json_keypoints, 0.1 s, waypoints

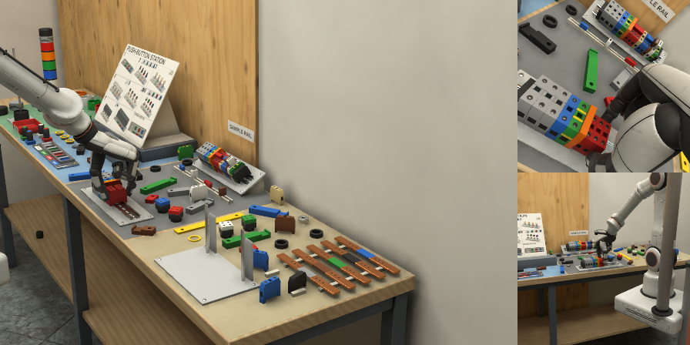R 543 -105 822, 0 1 -100, 92 -39 0, 27, tips 19 33 176, 21 98 177, 9 64 89, -14 60 79, -31 60 72. Base. Camera -708 -1437 1532, 77 53 -34, 57 -82 0
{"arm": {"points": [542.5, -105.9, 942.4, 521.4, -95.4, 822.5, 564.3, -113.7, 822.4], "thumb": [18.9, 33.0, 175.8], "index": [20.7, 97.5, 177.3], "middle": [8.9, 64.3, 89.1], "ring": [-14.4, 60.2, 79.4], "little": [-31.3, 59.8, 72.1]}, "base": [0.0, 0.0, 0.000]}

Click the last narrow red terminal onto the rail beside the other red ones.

{"arm": {"points": [542.2, -107.2, 946.2, 527.5, -99.4, 826.3, 556.7, -111.8, 826.2], "thumb": [23.3, 59.7, 169.2], "index": [24.8, 72.9, 170.7], "middle": [9.0, 64.3, 89.1], "ring": [-14.7, 60.6, 79.2], "little": [-30.7, 59.8, 71.9]}, "base": [0.0, 0.9, 0.000]}
